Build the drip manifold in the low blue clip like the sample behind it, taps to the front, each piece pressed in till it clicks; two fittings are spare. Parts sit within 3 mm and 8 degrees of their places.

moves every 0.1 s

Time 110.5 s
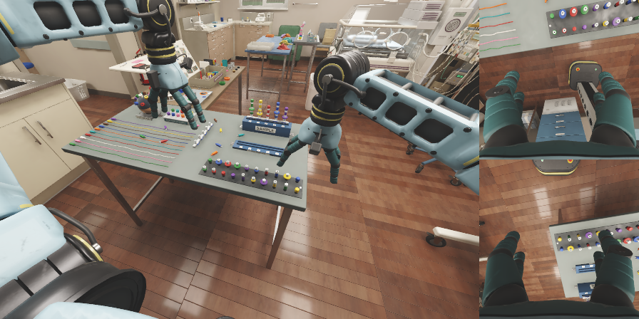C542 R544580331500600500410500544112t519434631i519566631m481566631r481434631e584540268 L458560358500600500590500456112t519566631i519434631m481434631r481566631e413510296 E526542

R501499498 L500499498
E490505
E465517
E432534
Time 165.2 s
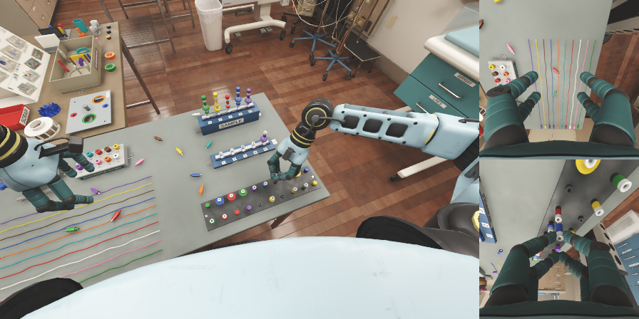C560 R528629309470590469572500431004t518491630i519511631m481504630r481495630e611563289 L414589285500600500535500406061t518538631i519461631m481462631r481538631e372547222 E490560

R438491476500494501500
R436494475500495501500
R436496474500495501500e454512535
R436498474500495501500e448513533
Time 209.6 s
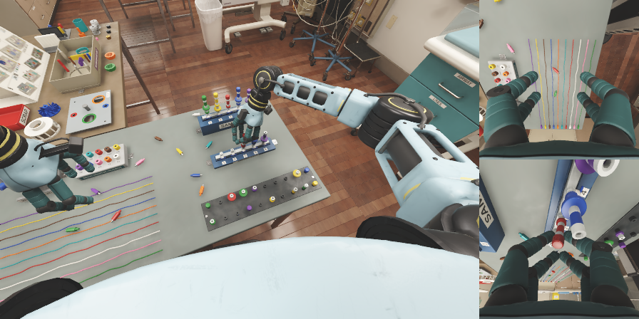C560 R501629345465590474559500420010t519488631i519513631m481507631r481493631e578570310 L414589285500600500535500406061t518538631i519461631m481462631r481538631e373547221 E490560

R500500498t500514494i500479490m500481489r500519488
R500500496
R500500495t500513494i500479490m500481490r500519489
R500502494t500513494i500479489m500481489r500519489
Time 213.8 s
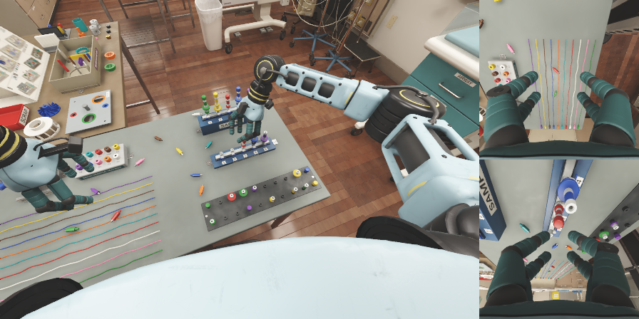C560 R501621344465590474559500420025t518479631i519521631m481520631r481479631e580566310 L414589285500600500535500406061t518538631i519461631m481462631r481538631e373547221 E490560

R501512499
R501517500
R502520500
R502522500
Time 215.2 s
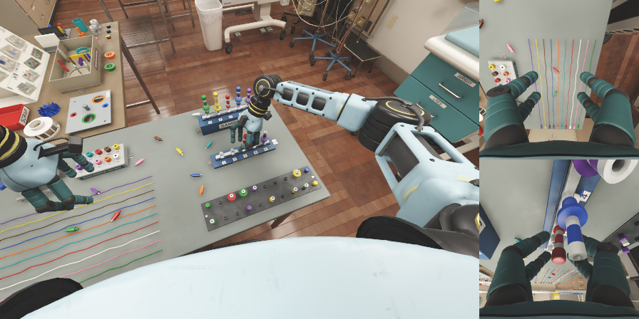C560 R501634344464590474559500419025t518479631i519521631m481520631r481479631e578572309 L414589285500600500535500406061t518538631i519461631m481462631r481538631e373547221 E490560

R501500499500499499500t500505500i500495500m500495500r500505500
R501501500501499499500
Rt500505500i500495500m500494500r500505500
Rt500505500i500495500m500494500r500505500
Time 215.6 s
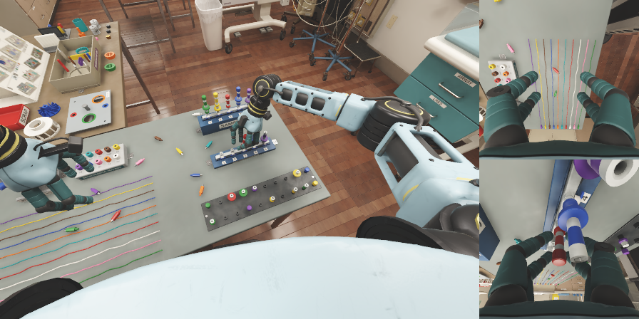C560 R501634344465590474559500419015t518485631i519516631m481515631r481484631e578572309 L414589285500600500535500406061t518538631i519461631m481462631r481538631e373547221 E490560

R501499499t500505500i500495500m500494500r500505500
Rt500505500i500495500m500494500r500505500
Rt500505500i500500499m500494500r500505500
Rt500499500i500501500m500494500r500505500
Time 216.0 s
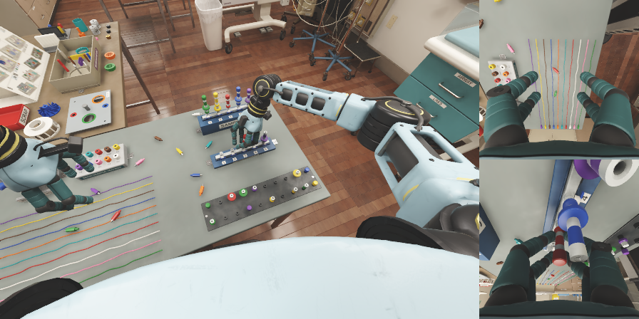C560 R501634344465590474559500420009t518489632i519514631m481508631r481490631e578571309 L414589285500600500535500406061t518538631i519461631m481462631r481538631e373547221 E490560

Rm500495500r500505500
Rr500505500
Rt500506498i500492497m500492496r500507497
Rt500517492i500476488m500477486r500522487
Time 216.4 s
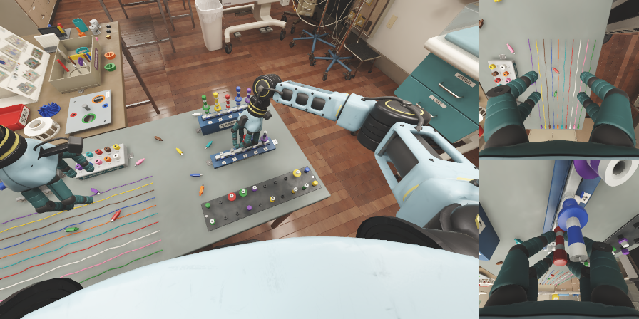C560 R501634344465590474559500420008t518489631i519513631m481505631r481493631e578571309 L414589285500600500535500406061t518538631i519461631m481462631r481538631e373547221 E490560

Rt500526485i500464476m500465472r500534474
Rt500527483i500462472m500463468r500536470
R500500498503500496500m500463469
R499500497507500491500t500525485r500535471
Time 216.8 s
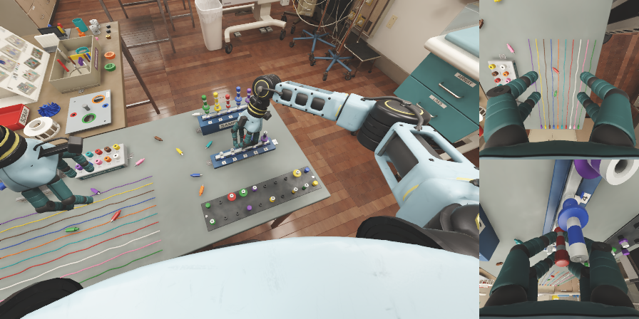C560 R501635344467591475559500420004t518492629i519512630m481504630r481495630e578571309 L414589285500600500535500406061t518538631i519461631m481462631r481538631e373547221 E490560

R497501496510500487500
R497501496511500486500i500462472
R497500497508500490500
hold
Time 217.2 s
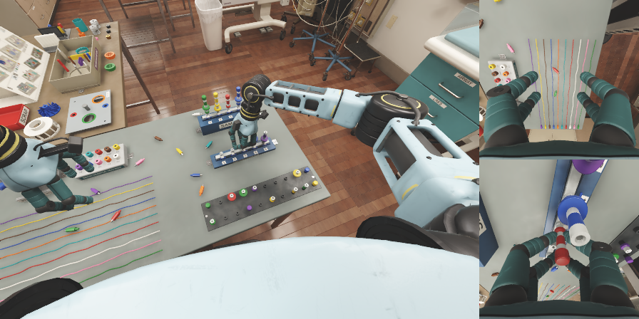C560 R500635343479597485559500420004t518492629i519512630m481504630r481495630e576569311 L414589285500600500535500406061t518538631i519461631m481462631r481538631e373547221 E490560

hold
R501499499
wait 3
R501501499501500499500
R500502499502500498500
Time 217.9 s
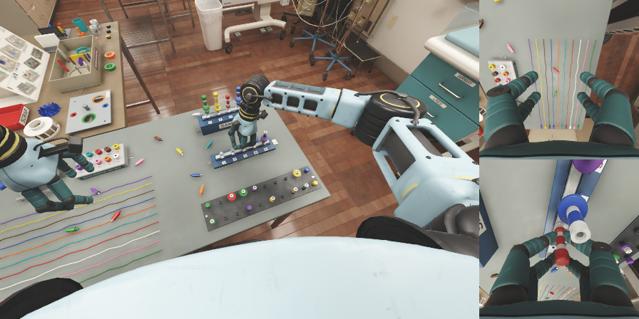C560 R500635343480597486559500420004t518492629i519512630m481504630r481495630e575569311 L414589285500600500535500406061t518538631i519461631m481462631r481538631e373547221 E490560

R500506499
R500509499501500498500
R500512499
R501514499
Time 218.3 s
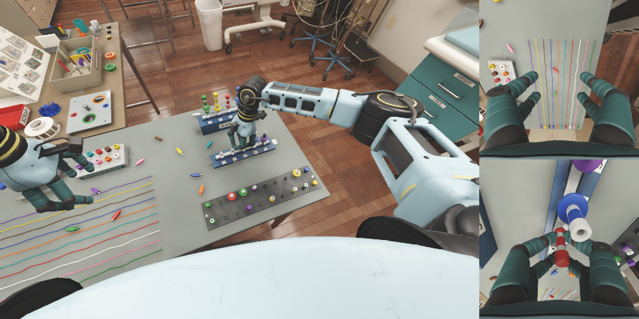C560 R500636344483598488559500420004t518492629i519512630m481504630r481495630e574569312 L414589285500600500535500406061t518538631i519461631m481462631r481538631e373547222 E490560

R501514499
R501513499
R501509499
R501506499
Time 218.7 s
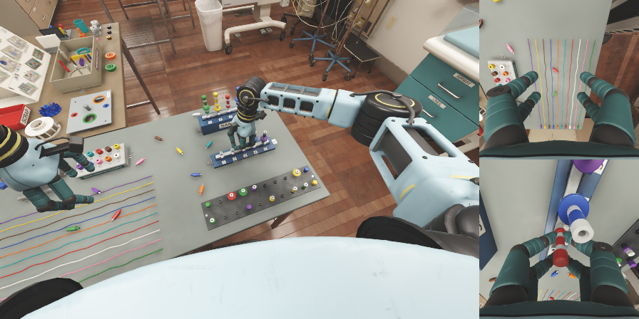C560 R500637345484598488559500420004t518492629i519512629m481504630r481495630e573569313 L414589285500600500535500406061t518538631i519461631m481462631r481538631e373547223 E490560

R501503499
R501501499
hold
R501501499
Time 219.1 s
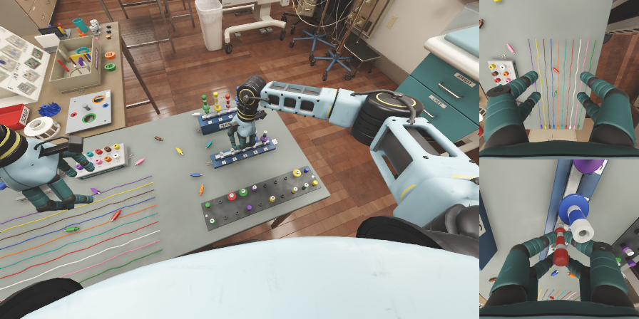C560 R500636344484598488559500420004t518492629i519512630m481504630r481495630e574568312 L414589285500600500535500406061t518538631i519461631m481462631r481538631e373547222 E490560

hold
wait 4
R501501499t500513493i500479489m500479487r500520488
Rt500501500i500501500m500499500r500499500
R501500499t500498500i500502500m500502500r500498500
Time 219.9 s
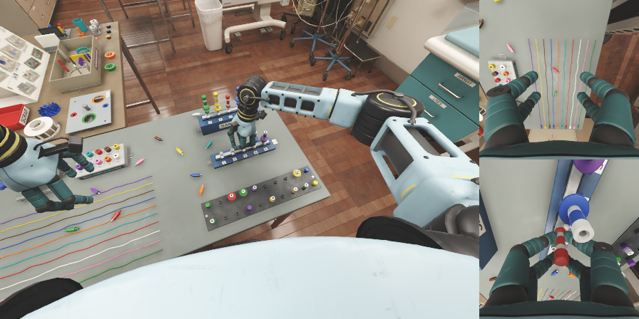C560 R500636344483598487559500420007t518491630i519514630m481505631r481492631e574569312 L414589285500600500535500406061t518538631i519461631m481462631r481538631e373547222 E490560

Rt500496500i500504500m500504500r500497500
R501499498t500490500i500509500m500514500r500489500
R501497498t500487501i500511501m500514500r500489500
R501495499t500493501i500507501r500490500
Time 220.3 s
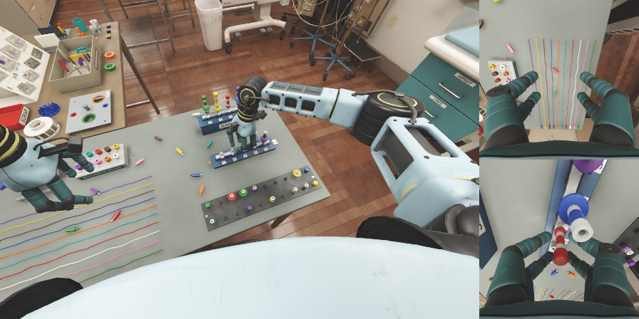C560 R500636343483598487560500420027t518480630i519523630m481517631r481483631e574568311 L414589285500600500535500406061t518538631i519461631m481462631r481538631e373547221 E490560

R501491499i500500501
R501482499
R501471499i500497500
R501463499m500501500
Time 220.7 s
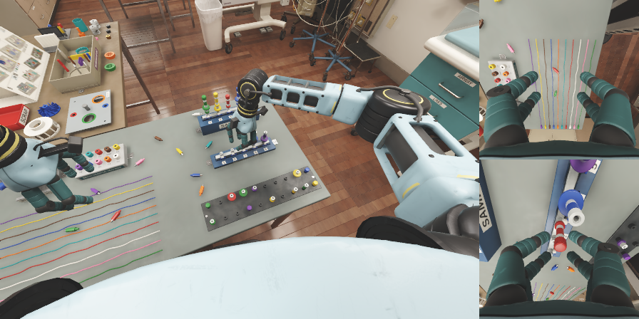C560 R500630343483598487559500420026t518479630i519522631m481520631r481479631e575567312 L414589285500600500535500406061t518538631i519461631m481462631r481538631e373547221 E490560

R502459498
R508465492499499502500
R517472484497498503500
R531483472496497504500
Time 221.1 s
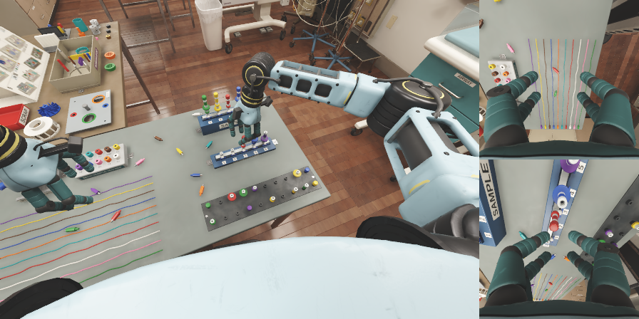C560 R503619341481597486560500420026t518479630i519521631m481521631r481479631e579562312 L414589285501600500535500406061t518538631i519461631m481462631r481538631e373547221 E490560

R542491462495497505500
R550499454495497505500
R553505450495497505500
R554510449495496505500
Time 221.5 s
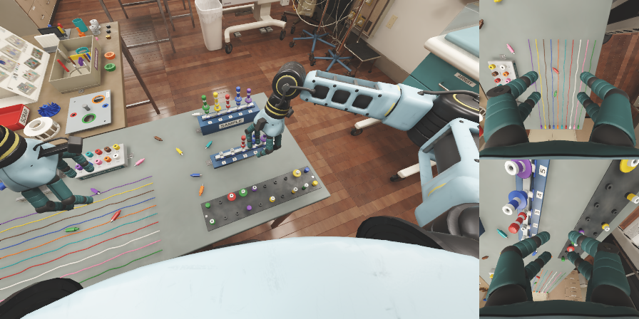C560 R517618327476595482563501422026t518479630i519521631m481521631r481479631e596562303 L414589285500600500535500406061t518538631i519461631m481462631r481538631e373547221 E490560

R553514449495496505500
R552519450495496505500
R550523451495497505500
R547527454495497504500
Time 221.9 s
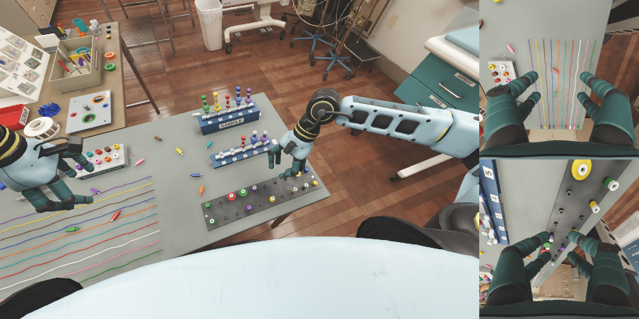C560 R534624311471593476566501424026t518479630i519521631m481521631r481479631e612561287 L414589285500600500535500406061t518538631i519461631m481462631r481538631e373547222 E490560

R542531459495497504500
R533534469495497504500
R523534478
R513529488498498502500
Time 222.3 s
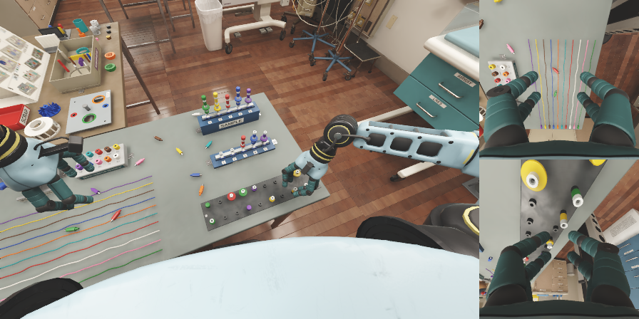C560 R544635302468590471568500426026t518479630i519521631m481521631r481479631e619558276 L414589285500600500535500406061t518538631i519461631m481462631r481538631e372547222 E490560

R506523494
R503514497
hold
hold
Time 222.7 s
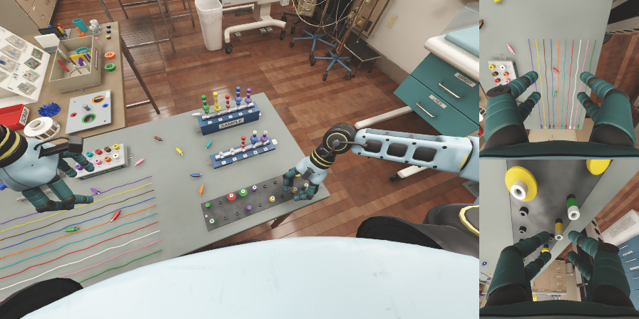C560 R545640301468590470568500427026t518479630i519521631m481521631r481479631e619560275 L414589285500600500535500406061t518538631i519461631m481462631r481538631e372547222 E490560

R500500499
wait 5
R499499499
hold
hold
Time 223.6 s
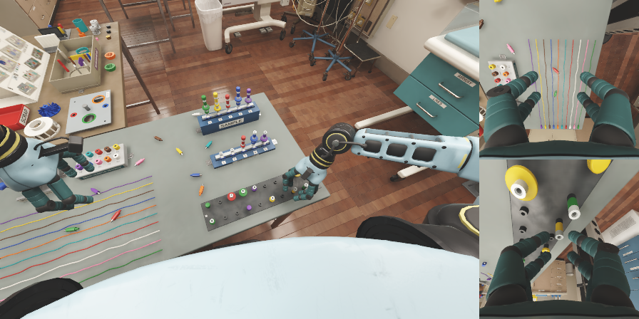C560 R545639301468590471568500427026t518479630i519521631m481521631r481479631e619560276 L414589285500600500535500406061t518538631i519461631m481462631r481538631e372547222 E490560

hold
R499501499t501504500i500495500m500495500r500504500
hold
R499501498i500495500m500495500
Rt500504500i500495500m500495500r500504500
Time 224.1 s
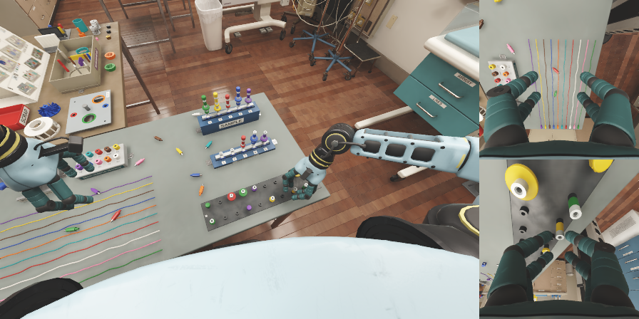C560 R544640300468590470568500427017t519483630i519516631m481516631r481483631e619560276 L414589285500600500535500406061t518538631i519461631m481462631r481538631e372547222 E490560

Ri500495500m500495500r500504500
R500500499t500504500i500495500m500495500
Rt500504500i500495500m500495500r500504500
Ri500495500m500495500r500504500
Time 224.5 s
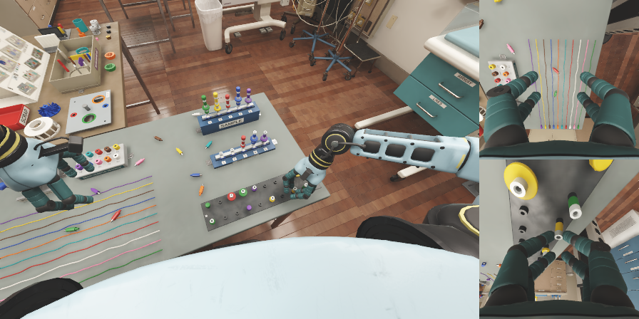C560 R544640300468590470568500427009t519487631i519512631m481510631r481487631e619560276 L414589285500600500535500406061t518538631i519461631m481462631r481538631e372547222 E490560

Rt500498500i500501500m500495500
Rt500498500i500500499m500495500r500504500
Rm500496500r500504500
hold
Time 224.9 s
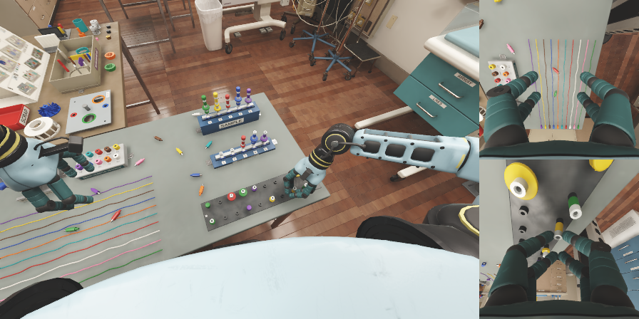C560 R544640300468590471568500427011t519485631i519512631m481506631r481491631e619560276 L414589285500600500535500406061t518538631i519461631m481462631r481538631e372547222 E490560

Rr500504500
R500499499r500505500
R500498499t500510496i500485494m500484492r500514493
R500495499t500520490i500470483m500470480r500528481
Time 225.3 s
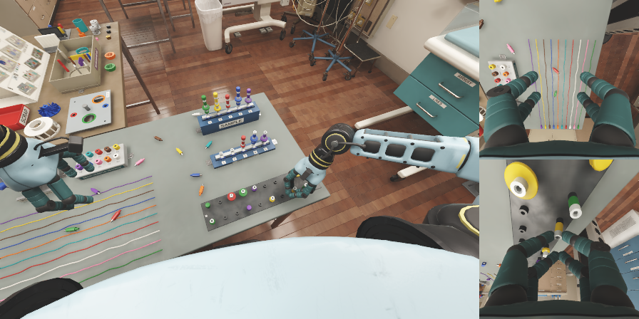C560 R544640300468590470568500427006t519488630i519510630m481505631r481494631e619560276 L414589285500600500535500406061t518538631i519461631m481462631r481538631e372547222 E490560

R500487499t500527484i500462472m500461467r500537469
R499478500t500525485r500536470
R494471498500497500500t500524486m500462468
R485469496500494500500t500523487r500535471
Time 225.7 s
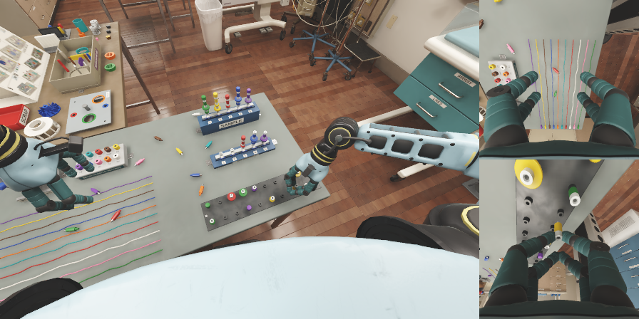C560 R543633300468590470569501428004t519489629i519509630m481504631r481495630e620558275 L414589285500600500535500406061t518538631i519461631m481462631r481538631e372547222 E490560

R470475490499490500500e489503522
R457483485499487500500
R454495482500487500500
R459503482500488500500
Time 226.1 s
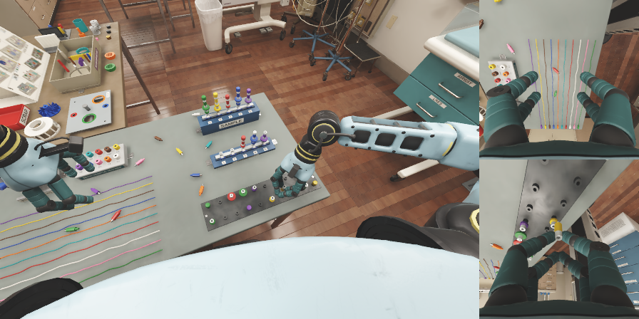C560 R531628296473590466578500438004t519489629i519509630m481504631r481495630e615561283 L414589285500600500535500406061t518538631i519461631m481462631r481538631e373547222 E490560

R473510485500491500500
R486512489
R495509493500497501500
hold
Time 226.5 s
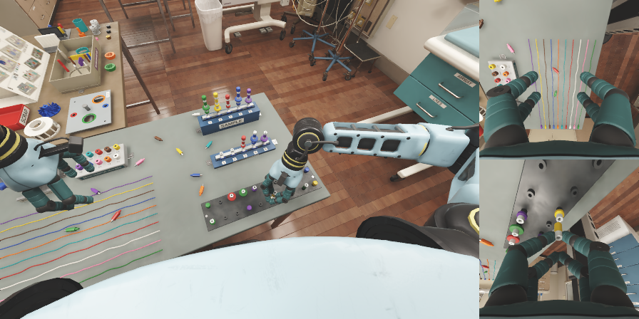C560 R525631293475590464582500443004t519489629i519509630m481504631r481495630e610565289 L414589285500600500535500406061t518538631i519461631m481462631r481538631e373547222 E490560

hold
Ri500463471
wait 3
R501502499500500499500
R501503499499500498500
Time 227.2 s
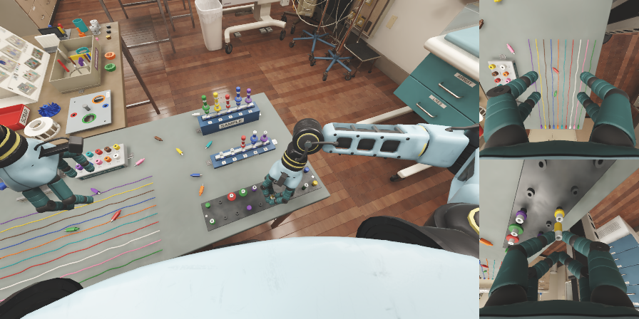C560 R525632293475590464582500443004t519489629i519509630m481504631r481495630e610565289 L414589285500600500535500406061t518538631i519461631m481462631r481538631e373547222 E490560

R501503499
R501503499
R501503499
R501503499
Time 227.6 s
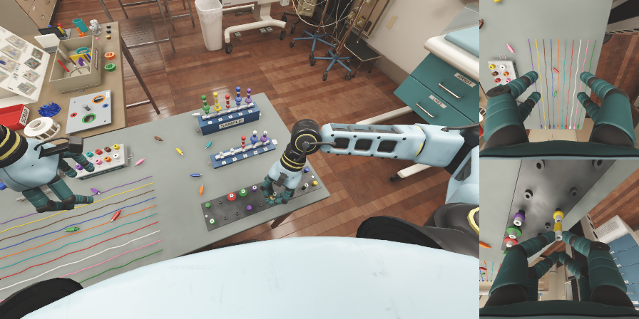C560 R526633292476590463582498443004t519489629i519509630m481504631r481495630e609566290 L414589285500600500535500406061t518538631i519461631m481462631r481538631e373547222 E490560

R501504499
R500506499
R500508499
R500510499
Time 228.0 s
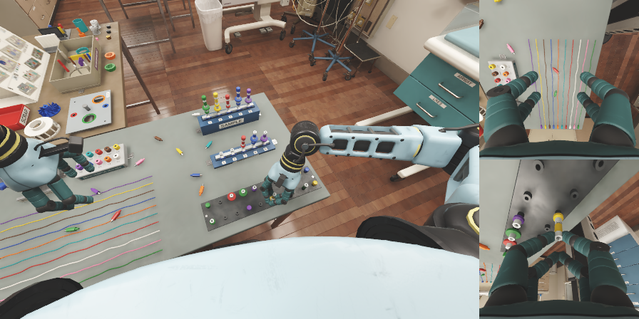C560 R525634293477590463582498443004t519489629i519509630m481504631r481495630e609567290 L414589285500600500535500406061t518538631i519461631m481462631r481538631e373547222 E490560

R500512499
R500513498
hold
hold
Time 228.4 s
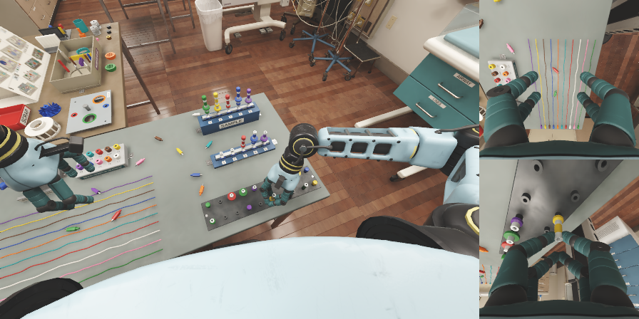C560 R525636293477590463582498443004t519489629i519509630m481504631r481495630e609567291 L414589285500600500535500406061t518538631i519461631m481462631r481538631e373547223 E490560

R501503500499500500500i500463473
R501499500
R501498500
hold
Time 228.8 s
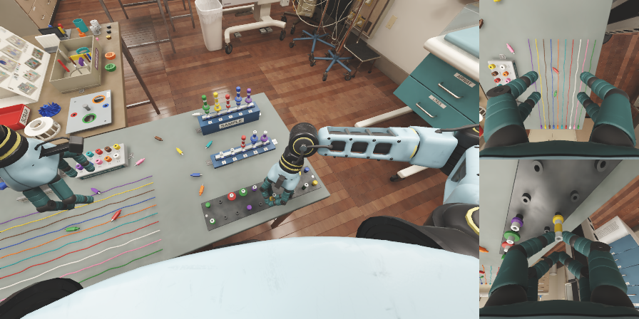C560 R526636293477590463582498443004t519490629i519510630m481504631r481495630e609567290 L414589285500600500535500406061t518538631i519461631m481462631r481538631e373547222 E490560

hold
hold
hold
hold
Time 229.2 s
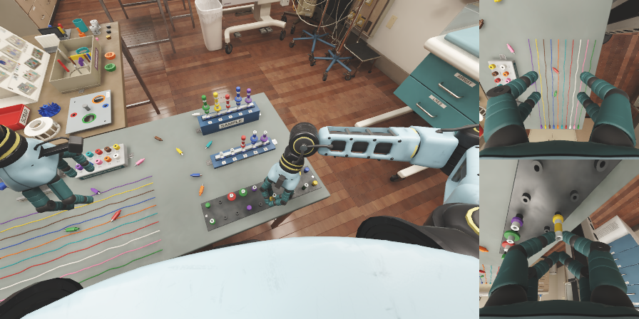C560 R525636292477590463582498443004t519490629i519510630m481504631r481495630e609567290 L414589285500600500535500406061t518538631i519461631m481462631r481538631e373547222 E490560

hold
R501498500
R501494500
R501485499
